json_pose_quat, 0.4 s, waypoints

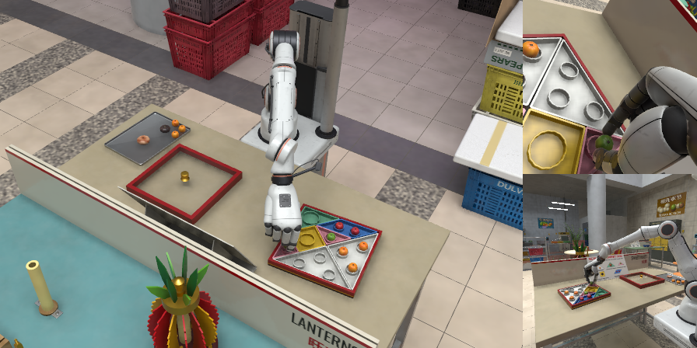R 625 400 55, -1 0 -100, 79 62 -1, 10, tips 21 43 176, 22 86 178, 9 63 91, -14 60 81, -31 59 74. Base. Camera 1650 963 1348, -63 -41 -66, -56 83 2
{"arm": {"position": [0.625, 0.400, 0.055], "rotation": [0.002, -0.437, -0.899, 0.003], "gripper": 0.010, "thumb": [0.021, 0.043, 0.176], "index": [0.022, 0.086, 0.178], "middle": [0.009, 0.063, 0.091], "ring": [-0.014, 0.060, 0.081], "little": [-0.031, 0.059, 0.074]}, "base": [0.000, 0.000, 0.000]}

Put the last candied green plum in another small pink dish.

{"arm": {"position": [0.625, 0.400, 0.046], "rotation": [-0.001, -0.437, -0.900, 0.000], "gripper": 0.007, "thumb": [0.021, 0.045, 0.176], "index": [0.022, 0.084, 0.178], "middle": [0.009, 0.063, 0.097], "ring": [-0.014, 0.058, 0.087], "little": [-0.030, 0.056, 0.079]}}
